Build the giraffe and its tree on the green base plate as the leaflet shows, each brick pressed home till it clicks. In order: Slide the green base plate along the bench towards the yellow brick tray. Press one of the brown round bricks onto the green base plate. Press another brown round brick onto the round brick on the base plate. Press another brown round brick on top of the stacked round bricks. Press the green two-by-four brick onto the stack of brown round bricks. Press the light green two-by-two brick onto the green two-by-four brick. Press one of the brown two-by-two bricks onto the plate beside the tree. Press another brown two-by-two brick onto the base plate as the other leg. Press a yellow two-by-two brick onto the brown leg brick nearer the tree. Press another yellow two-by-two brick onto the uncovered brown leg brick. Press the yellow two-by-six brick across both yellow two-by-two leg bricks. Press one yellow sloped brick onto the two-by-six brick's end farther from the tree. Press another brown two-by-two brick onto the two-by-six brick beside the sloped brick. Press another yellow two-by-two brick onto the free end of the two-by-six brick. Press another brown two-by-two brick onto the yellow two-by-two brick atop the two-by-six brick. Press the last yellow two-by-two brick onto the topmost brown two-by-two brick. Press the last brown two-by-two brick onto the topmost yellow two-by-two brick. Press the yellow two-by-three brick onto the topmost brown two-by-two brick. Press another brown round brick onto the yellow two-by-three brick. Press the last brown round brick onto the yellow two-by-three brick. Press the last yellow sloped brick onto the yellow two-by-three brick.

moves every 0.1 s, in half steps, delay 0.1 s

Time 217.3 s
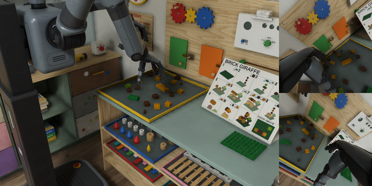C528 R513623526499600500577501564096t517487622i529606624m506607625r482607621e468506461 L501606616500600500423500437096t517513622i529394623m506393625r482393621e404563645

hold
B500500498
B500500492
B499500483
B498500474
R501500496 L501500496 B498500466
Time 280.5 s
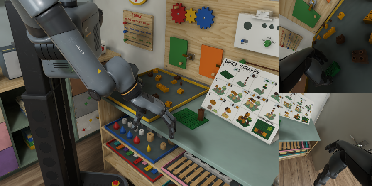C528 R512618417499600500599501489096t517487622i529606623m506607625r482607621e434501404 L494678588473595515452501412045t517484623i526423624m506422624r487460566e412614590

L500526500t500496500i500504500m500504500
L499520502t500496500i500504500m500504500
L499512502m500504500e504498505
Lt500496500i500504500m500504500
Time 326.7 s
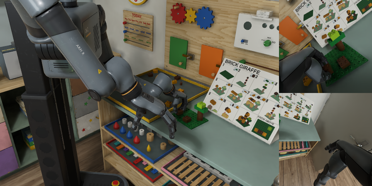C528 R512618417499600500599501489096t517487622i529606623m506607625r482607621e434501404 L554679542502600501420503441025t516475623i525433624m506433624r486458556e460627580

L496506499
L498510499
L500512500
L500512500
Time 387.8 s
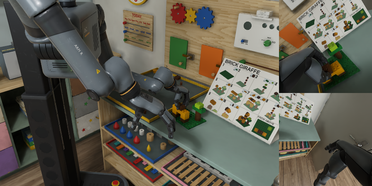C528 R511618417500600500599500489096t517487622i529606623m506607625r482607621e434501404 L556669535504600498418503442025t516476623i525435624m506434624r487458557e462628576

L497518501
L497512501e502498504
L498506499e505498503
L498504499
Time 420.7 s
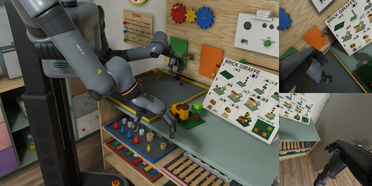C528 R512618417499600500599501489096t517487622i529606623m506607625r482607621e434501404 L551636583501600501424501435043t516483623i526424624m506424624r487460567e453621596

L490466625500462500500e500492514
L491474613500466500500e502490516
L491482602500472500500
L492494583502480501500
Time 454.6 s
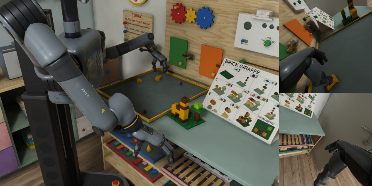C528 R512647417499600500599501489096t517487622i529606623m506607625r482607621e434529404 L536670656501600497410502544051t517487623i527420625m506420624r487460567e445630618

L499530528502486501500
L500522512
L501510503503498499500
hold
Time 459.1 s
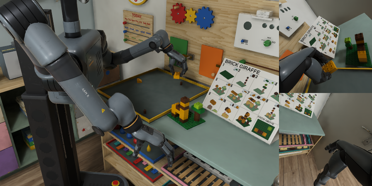C528 R512647417499600500599501489096t517487622i529606623m506607625r482607621e434529404 L556641572501600500401501517025t516475623i525434624m506434624r486457556e463636611

L512480372498438499500
L511486373497438501500
L509492380497440501500
L507500390498450499500e613444454
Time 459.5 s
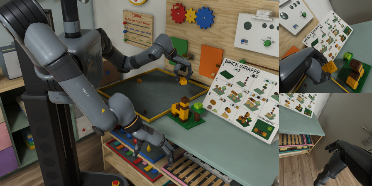C528 R512647417499600500599501489096t517487622i529606623m506607625r482607621e434529404 L558637545501600500404501472025t516475623i525434624m506434624r486457556e488637595

L506510411498462499500e612372515
L504528453500472500500e576386526
L503542481499482502500e531454504
L501540491498492503500t507460483e502500497
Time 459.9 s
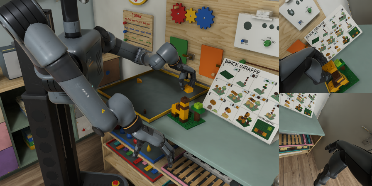C528 R512647417499600500599501489096t517487622i529606623m506607625r482607621e434529404 L560641529503600502415503447025t516475623i525434624m506434624r486457556e504619596

L499526497e496506499
L500512500
L499504502
hold
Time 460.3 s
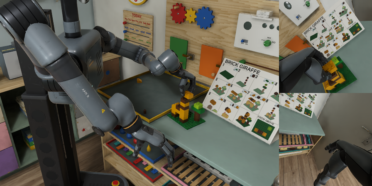C528 R512647417499600500599501489096t517487622i529606623m506607625r482607621e434529404 L560646528502600501416502445025t517475623i525434624m506434624r486457556e504620596

hold
L500500500
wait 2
L497502501
L494504501
L494506501
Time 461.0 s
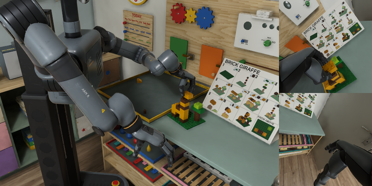C528 R512647417499600500599501489096t517487622i529606623m506607625r482607621e434529404 L559646529502600501416502446025t517476623i525434624m506434624r486457556e503620596

L497510501
L499512502
L500512500
L500512500
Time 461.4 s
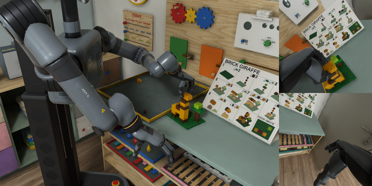C528 R512647417499600500599501489096t517487622i529606623m506607625r482607621e434529404 L559649529502600501416502446025t517476623i525434624m506434624r486457556e503621597

L500514500
L500520500
L497526501
L497528501
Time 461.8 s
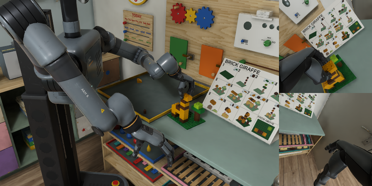C528 R512647417499600500599501489096t517487622i529606623m506607625r482607621e434529404 L559650529503600500416502446025t517475623i525434624m506434624r486457556e502621597

L497532501t505460483
L497534501
L497532501
L497526501
L500518500
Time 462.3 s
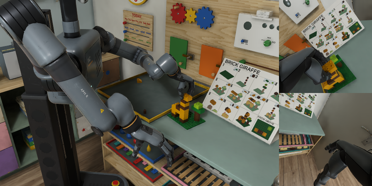C528 R512647417500600500599500489096t517487622i529606623m506607625r482607621e434529404 L559650529504600500416503445025t517475623i525434624m506434624r486457556e502622597

L500512500
L500506500
L500504500
hold
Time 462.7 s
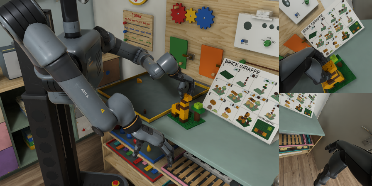C528 R512647417499600500599501489096t517487622i529606623m506607625r482607621e434529404 L559650529502600501416502446025t517476623i525434624m506434624r486457556e502622597

hold
L500502500t502478494i499511497m500510496
L500500500t500501500i500501500m500501500
Li500499500m500499500
L498500499500500500500t500501500i500498500m500498500
Lt500501500i500498500m500498500
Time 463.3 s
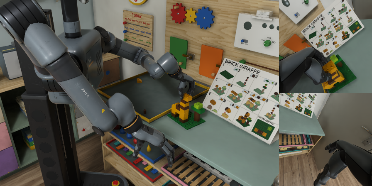C528 R512647417499600500599501489096t517487622i529606623m506607625r482607621e434529404 L559649529502600501416502446029t517479624i525433624m506433624r486457556e502621597

Lt500502500i500497500m500498500
Lt500507500i501491500m500491500r500501504
Lt500509500i501488500m500488500r500503506
Lt500507500i501491500m500490500r500502507
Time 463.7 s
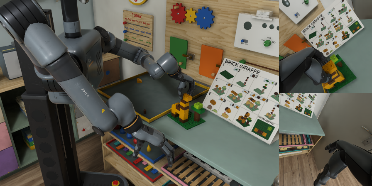C528 R512647417499600500599501489096t517487622i529606623m506607625r482607621e434529404 L559650529502600501416502445039t517482624i526427625m506427624r487458558e502622597

Lt500503500r500501506
L500496500t500495500i500504500m500504500r500500505
L500482500t500492500i500502500m500502500
L497468505t501480497i499508499m500508498r500500499
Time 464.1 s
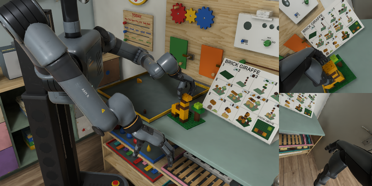C528 R512647417499600500599501489096t517487622i529606623m506607625r482607621e434529404 L559649529502600501416502445046t517485624i526422625m506422624r487460566e502621596

L490462522500504500500t500498500i500503500m500502500r500500501e494480524
L481466547500508500500t501491498i499506499m500506499r500500499
L467480581500514500500t500508501i500499500m500499501r500500501
L457498606500518500500r500500501
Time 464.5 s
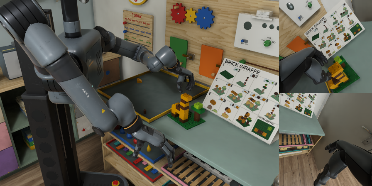C528 R512647416499600500599501489096t517487622i529606623m506607625r482607621e434529404 L556642535502600500414502449031t517474622i526428624m506427624r487460566e496617607

L462506599500516500500i500497501
L469510580502512501500i500499501
L476512566502510501500e416478548
L480518578e401516531
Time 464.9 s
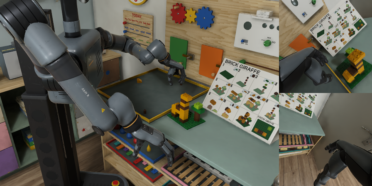C528 R512647417499600500599501489096t517487622i529606623m506607625r482607621e434529404 L548643556502600500409502459039t517481623i526425625m506426624r487460567e475609623

L486524606501498503500e388510530
L500530629502488501500
L519532632500478500500
L541536624500466500500
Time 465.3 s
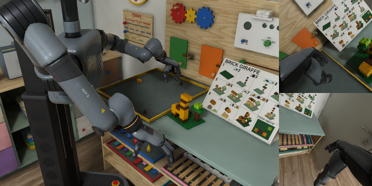C528 R512646417499600500599501489096t517487622i529606623m506607625r482607621e434529404 L547648578501600500410501456039t517481623i526426625m506425624r487460567e455610628

L558536616502456501500
L568536611502452501500e540514490
L572536609500452500500e552516486
L571538608501456498500e554518483
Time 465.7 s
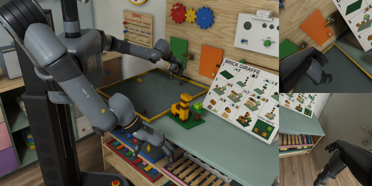C528 R512647417499600500599501489096t517487622i529606623m506607625r482607621e434529404 L559656603500600500428500431039t517481623i526426625m506425624r487460567e461613626

L564540606501468498500
L549542601503488499500
L525546590503514499500
L506548571501530498500
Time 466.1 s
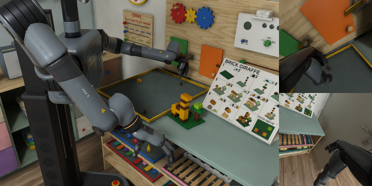C528 R512647417499600500599501489096t517487622i529606623m506607625r482607621e434529404 L571665626499600500440500420039t517481623i526426625m506425624r487460567e466615624

L499548549501530498500
L498544529500522500500
L500534512
L501522503500504500500
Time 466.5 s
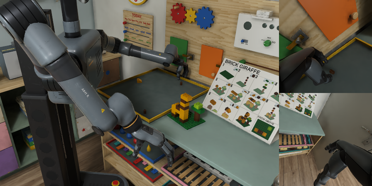C528 R512647417499600500599501489096t517487622i529606623m506607625r482607621e434529404 L571674636499600500426500433039t517481623i526426625m506425624r487460567e462615625

hold
hold
hold
hold
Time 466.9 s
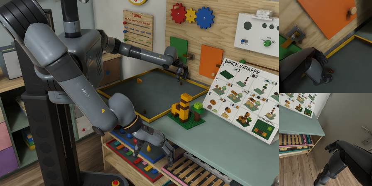C528 R512647417499600500599501489096t517487622i529606623m506607625r482607621e434529404 L571676636499600501426500433039t517481623i526426625m506425624r487460567e462615625

hold
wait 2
L499512497501500498500
L497524493
L496530495
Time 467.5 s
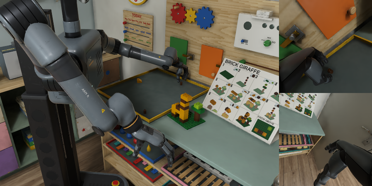C528 R512647417499600500599501489096t517487622i529606623m506607625r482607621e434529404 L571678635500600501426501433039t517481623i526426625m506425624r487460567e462617624

L498526499e502506497
L498518499
L500508500
L500506500
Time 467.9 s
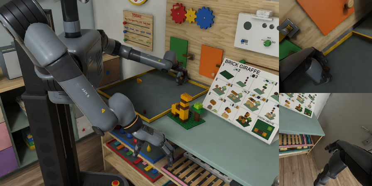C528 R512647417499600500599501489096t517487622i529606623m506607625r482607621e434529404 L570682635500600501426501433039t517481623i526426625m506425624r487460567e462618623

hold
hold
L500498500
hold
hold
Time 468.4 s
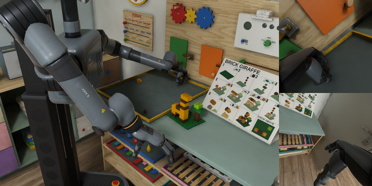C528 R512647417499600500599501489096t517487622i529606623m506607625r482607621e434529404 L571683635500600501426501433039t517481623i526426625m506425624r487460567e462618623

Lt500495500i499506499m500504500
hold
Li499505500m500504500
Lt500496500i500504500m500504500
Lt500497500m500504500
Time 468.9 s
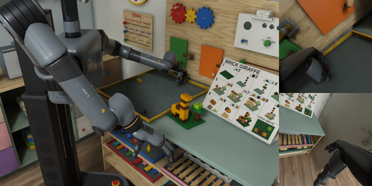C528 R512647417499600500599501489096t517487622i529606623m506607625r482607621e434529404 L570683635500600501426501433030t517477623i526431624m506429624r487460567e462618623

Lt500497500i500505500m500504500
Lt500496500m500504500
Li500504500m500504500
Lt499496500i500505500m500504500
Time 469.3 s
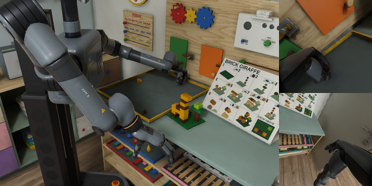C528 R512647417499600500599501489096t517487622i529606623m506607625r482607621e434529404 L570683635500600501426501433021t517473623i525436625m506434624r487460567e462618623

Lt499496500m500504500
Lt500496500i500504500m500504500
Lt500496500i500505500m500504500
Lt500496500i500505500m500505500
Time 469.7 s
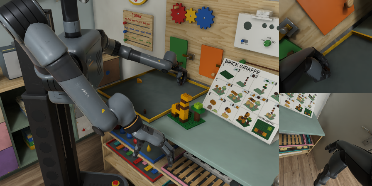C528 R512647417499600500599501489096t517487622i529606623m506607625r482607621e434529404 L570683635500600501426501433012t517468623i525441625m506439624r487460567e462618623

Lt500501500i500505500m500505500
Lt500499500i500501500m500500499
Lt501489497i500505498m500503498r500500498
Lt503478492i499508496m500506496r500500497
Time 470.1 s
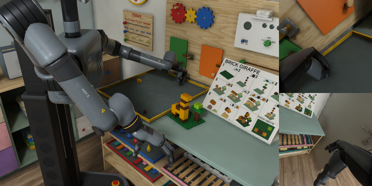C528 R512647417499600500599501489096t517487622i529606623m506607625r482607621e434529404 L571683635500600501426501433010t516469624i524444625m506442624r487460567e462618623

Lt503473489i499512495m500511495
Lt503476490i499512495r500500497
Li499513495m500512495r500500497
Lm500513494
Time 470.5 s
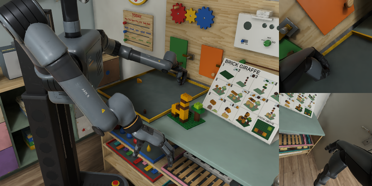C528 R512647417499600500599501489096t517487622i529606623m506607625r482607621e434529404 L570683635500600501426501433005t517464623i524444624m506441624r487459563e462618623

Lt503478491r500500497
hold
hold
L500484500r500499497
L501466498
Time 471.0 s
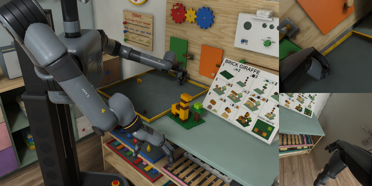C528 R512647417499600500599501489096t517487622i529606623m506607625r482607621e434529404 L570682635500600501426501433005t517464623i524444624m506441624r487459560e462617624

L504446486500502500500
L511432472498508499500
L523426443498518499500r500499499
L535430418498526499500
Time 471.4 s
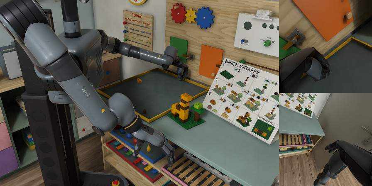C528 R512647417499600500599501489096t517487622i529606623m506607625r482607621e434529404 L572670630501600501423501436005t517464623i524444624m506441624r487458557e463613626

L539438399498532499500e537484498
L538446391497536501500
L528448384498542499500
L517452382497548498500
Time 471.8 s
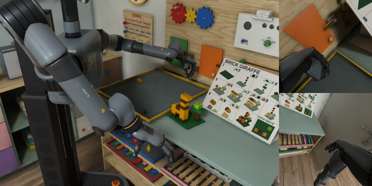C528 R512647417499600500599501489096t517487622i529606623m506607625r482607621e434529404 L580657608501600499410500457005t517464623i524444624m506441624r486458557e471610624

L505454382497552498500
L496456381497554498500
L489458381498558496500
L482458381498560496500e518486498
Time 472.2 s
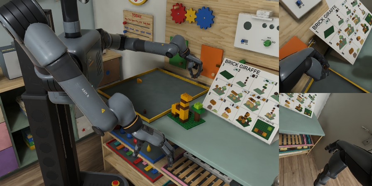C528 R512647417499600500599501489096t517487622i529606623m506607625r482607621e434529404 L581648582502600497400502495005t517464623i524444624m506441624r486458557e475609623

L471460383498560496500e518484498
L461462384498562496500
L452466387498562496500
L444468392496560495500
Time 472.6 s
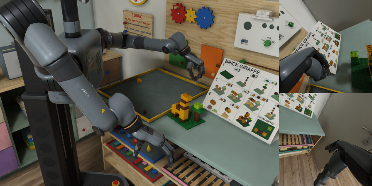C528 R512647417499600500599501489096t517487622i529606623m506607625r482607621e434529404 L574639557503600496408505539005t517464623i524444624m506441624r486458557e479606622

L436472401496556495500
L434480411498552496500
L440490423499546497500
L450504437499536497500
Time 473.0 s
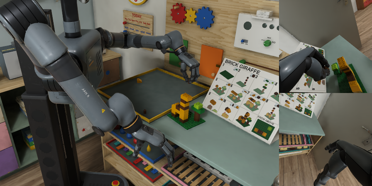C528 R512647417499600500599501489096t517487622i529606623m506607625r482607621e434529404 L561634537505600493432508572005t517464623i524444624m506441624r486458557e482607621

L468520460498524499500
L483534479497512501500
L493532493
L498522499500502500500
